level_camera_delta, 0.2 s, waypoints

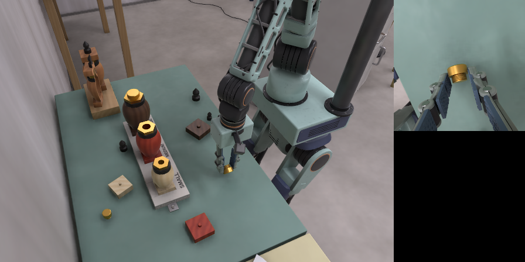R 86 715 583, -1 100 4, -91 1 -41, 30. Base. Camera 1673, 0 70 71, 100 0 0

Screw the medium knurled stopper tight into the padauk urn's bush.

R499500502484496492486
